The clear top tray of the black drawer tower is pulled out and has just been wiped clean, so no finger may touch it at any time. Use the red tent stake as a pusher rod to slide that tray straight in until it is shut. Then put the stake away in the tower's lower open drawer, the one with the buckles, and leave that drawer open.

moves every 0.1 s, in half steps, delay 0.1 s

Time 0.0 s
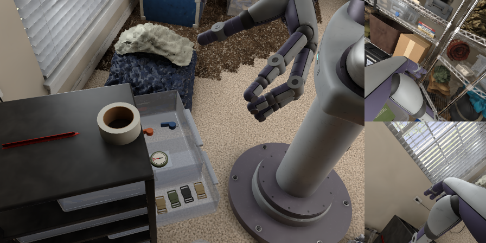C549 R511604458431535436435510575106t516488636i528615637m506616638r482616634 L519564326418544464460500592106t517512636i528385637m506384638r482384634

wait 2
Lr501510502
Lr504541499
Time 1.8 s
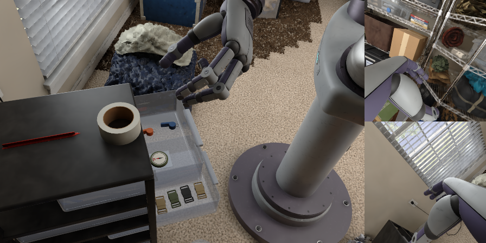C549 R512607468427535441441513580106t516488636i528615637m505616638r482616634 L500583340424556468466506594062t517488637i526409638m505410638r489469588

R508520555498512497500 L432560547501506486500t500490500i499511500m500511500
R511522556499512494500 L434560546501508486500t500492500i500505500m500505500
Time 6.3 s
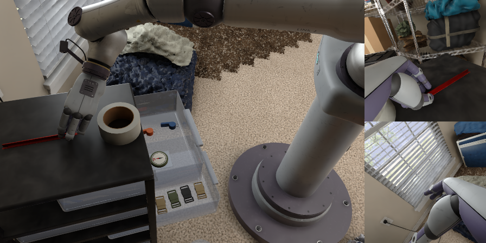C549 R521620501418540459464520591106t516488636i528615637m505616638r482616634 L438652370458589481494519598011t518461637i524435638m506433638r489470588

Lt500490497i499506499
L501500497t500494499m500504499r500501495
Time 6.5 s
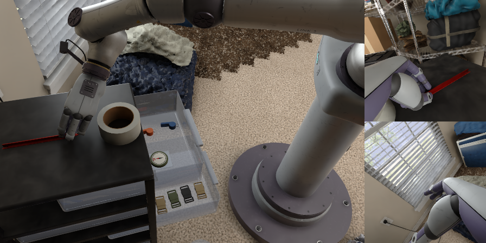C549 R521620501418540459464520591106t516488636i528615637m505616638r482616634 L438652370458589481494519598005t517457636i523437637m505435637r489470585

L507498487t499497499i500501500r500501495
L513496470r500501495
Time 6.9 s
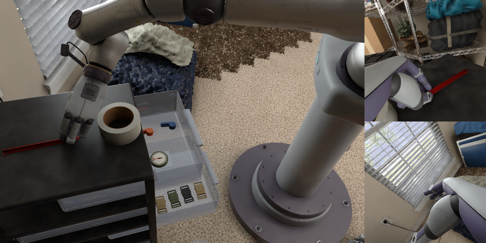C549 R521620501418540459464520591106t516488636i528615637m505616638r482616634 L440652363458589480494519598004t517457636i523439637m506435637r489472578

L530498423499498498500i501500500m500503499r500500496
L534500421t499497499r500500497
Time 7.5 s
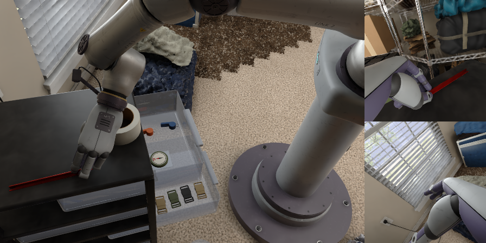C549 R521620501418540459464520591106t516488636i528615637m505616638r482616634 L455652342458589480494519598004t517458636i523439637m505435638r489472572

L584500506t500493498i500502500m500505498r500500498
L584500519
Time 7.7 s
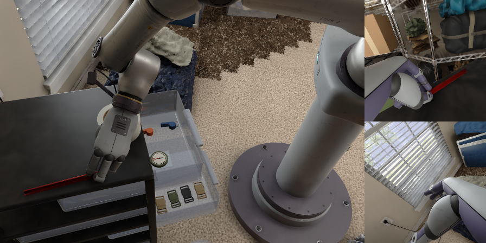C549 R521620501418540459464520591106t516488636i528615637m506616638r482616634 L464651342458589480494519598003t518457636i523439637m506435638r489472571

L584500526t500493498
L584500526t499493497i500503499m500506497
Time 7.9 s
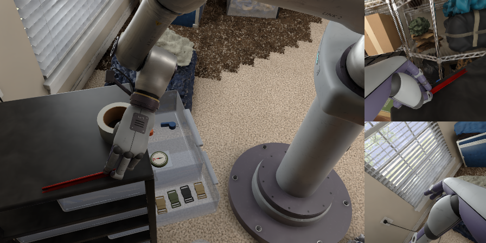C549 R521620501418540459464520591106t516488636i528615637m506616638r482616634 L473651345458589480494519598003t518456636i523439637m506435638r489472571

L584502526m500507497
L583502525t500496499m500503499
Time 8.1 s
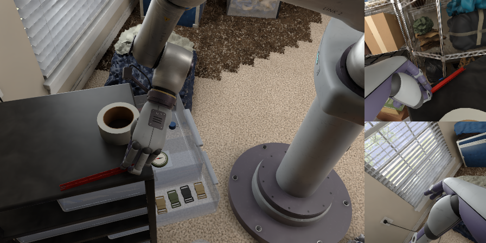C549 R521620501418540459464520591106t516488636i528615637m505616638r482616634 L482651347458588480494520598000t518454635i523440637m505439636r489472571

L577502523t500497499m500500501
L572502522t500498500
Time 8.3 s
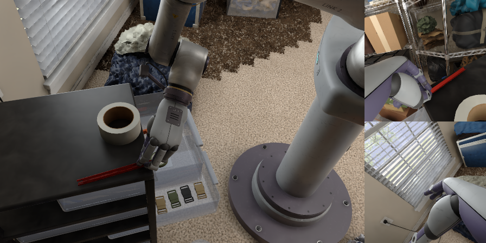C549 R521620501418540459464520591106t516488636i528615637m506616638r482616634 L491651350458588480494520598000t518454635i523440637m506439637r489472571

L558502518t499499500i500501500r500500502
L541502511
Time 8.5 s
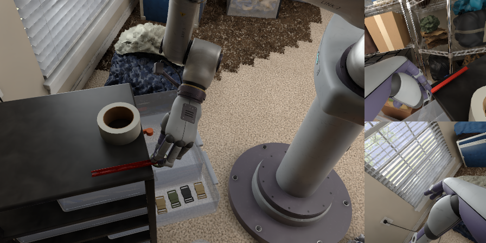C549 R521620501418540459464520591106t516488636i528615637m506616638r482616634 L497651352458589480494520598000t517454635i523440637m506439637r489472571

L520500507t500499500i500501500r500500501
L506498503t501500500i500499500m500499500r500500499
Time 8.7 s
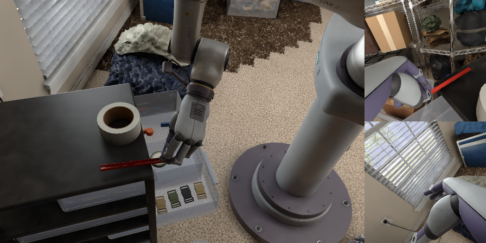C549 R521620501418540459464520591106t516488636i528615637m505616638r482616634 L500651353458589479494520598000t517454635i523440637m506439637r489472572

Lt501501500i500498500m500498500
L500498500502500499500t500506500i500495500m500495500r500500503
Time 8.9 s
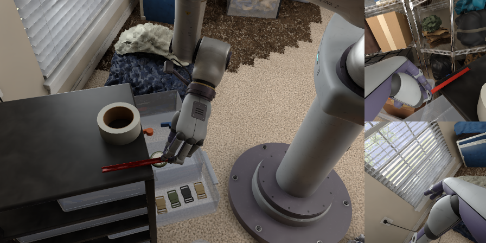C549 R521620501418540459464520591106t516488636i528615637m506616638r482616634 L500651353459589479494520598000t518454635i523439637m506438637r489472571

Lt499513501i501489501m500489501r500499509
Lt499514501i501489500r500499512
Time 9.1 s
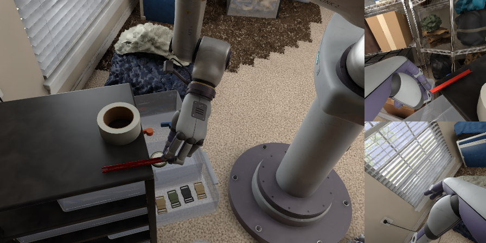C549 R521620501418540459464520591106t516488636i528615637m506616638r482616634 L500651353459589480494519598010t517460636i524434637m506433637r489472576

Lt499510501i501493500r500498510
Li500497500m500498500r500498507
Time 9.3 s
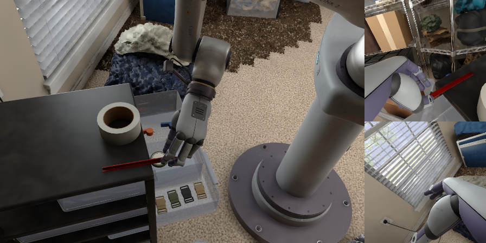C549 R521620501418540459464520591106t516488636i528615637m505616638r482616634 L500651353459589480494519598024t517468636i524428637m505427638r489471583

Lt500502500r500499504
L496502500506496499500r500499503
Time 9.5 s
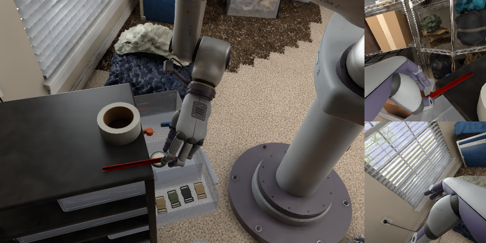C549 R521620501418540459464520591106t516488636i528615637m506616638r482616634 L500651353459589480494519598026t517470637i524427638m505427638r489470587

L493506499512494498500t500501500
L490510499516492496500
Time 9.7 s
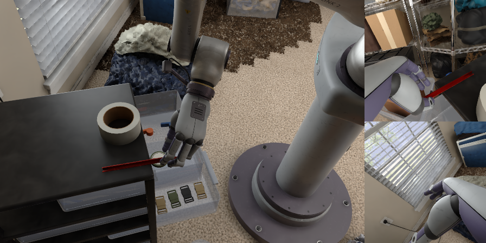C549 R521620501418540459464520591106t516488636i528615637m506616638r482616634 L499651353460590483491515599027t517470636i524427638m505427638r489469588

L491512500516492496500t500498500i500502500m500503500
L493510499514494497500t500496500i500504500m500505500
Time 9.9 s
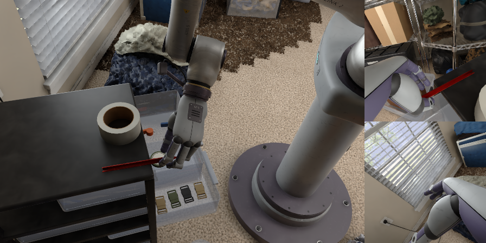C549 R521620501418540459464520591106t516488636i528615637m505616638r482616634 L498653353462592487488509599026t517470637i524427638m506427638r489469588

L496510500511494499500t500496500i500504500m500505500
L498506501506496499500t500496500i500504500m500505500
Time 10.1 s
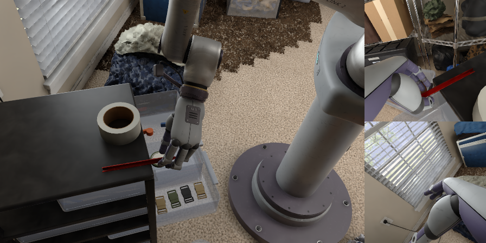C549 R521620501418540459464520591106t516488636i528615637m505616638r482616634 L498654353463592490486505599020t517467637i524430638m506431638r489469588

L500502500t500497500i500504500m500505500
Lt500497500i500504500m500505500
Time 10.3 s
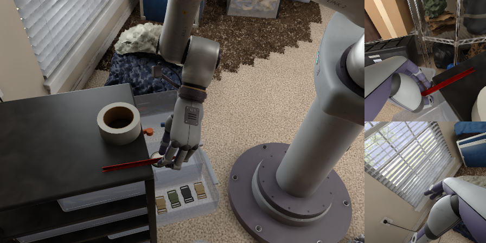C549 R521620501418540459464520591106t516488636i528615637m506616638r482616634 L498654353463593491486504599015t517465637i524433638m505434638r489469588

Lt500497500i500504500m500505500
Lt500496500i500504500m500505500
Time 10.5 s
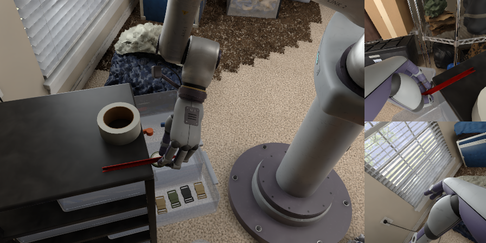C549 R521620501418540459464520591106t516488636i528615637m506616638r482616634 L498654353463593491486504599011t517463637i524435638m506437638r489469588

Lt500501500i500505500m500506500
Lt500494498i500503499m500503498
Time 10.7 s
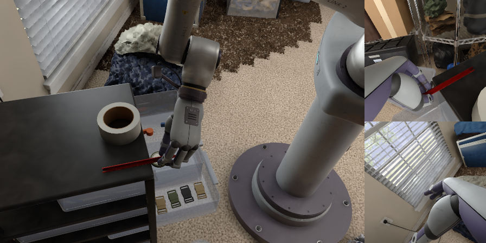C549 R521620501418540459464520591106t516488636i528615637m505616638r482616634 L498654353463593491486504599010t517464637i523437638m506439639r489469588

Lt502479492i499508496m500509494r500501496
Lt503466485i499514493m500514491r500502495
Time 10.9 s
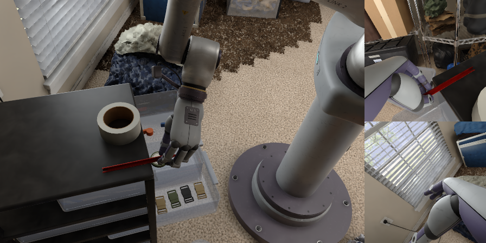C549 R521620501418540459464520591106t516488636i528615637m505616638r482616634 L498654353463593491486504599007t517462636i523437637m506440638r489469587

Lt504465483i499517492m500517490r500501495
Lt503466484r500501495
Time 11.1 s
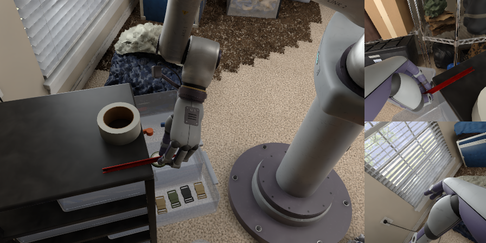C549 R521620501418540459464520591106t516488636i528615637m506616638r482616634 L498654353463593491486504599006t518461636i523437637m506440637r489471583

Lr500501495
L500496500r500501495
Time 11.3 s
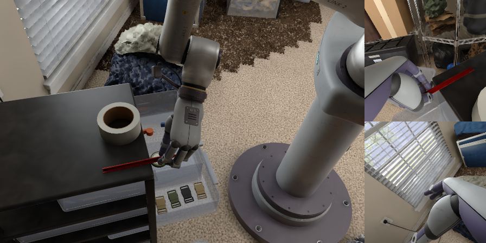C549 R521620501418540459464520591106t516488636i528615637m506616638r482616634 L498654353463593491486504599006t518461636i523437637m505440637r489471581

L506474503r500501495
L518454508500502500500r500501495
